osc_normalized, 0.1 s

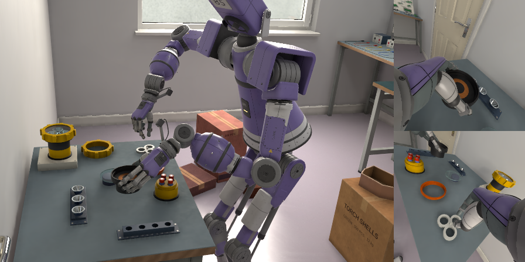R 345 -255 72, -9 19 -98, 90 43 0, 6, tips 15 31 124, 16 61 125, 6 44 74, -10 40 66. L 535 107 112, 68 -40 -62, -51 -86 0, 96, tips 15 10 122, 22 -108 123, 3 -99 125, -12 -98 122. Base. Camera 880 1245 794, -42 -82 -40, -90 43 6

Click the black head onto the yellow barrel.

[0.000, 0.000, 0.000, 0.000, 0.000, 0.000, 0.87, 0.000, 0.000, 0.000, 0.000, 0.000, 0.000, 0.000, 0.000, 0.000, 0.000, 0.000, 0.000, -0.122, -0.019, 0.033, -0.001, 0.000, 0.071, -0.74, 0.000, 0.000, 0.000, 0.000, 0.000, 0.000, 0.000, 0.000, 0.000, 0.000, 0.000, 0.000, 0.000, 0.000, 0.000]
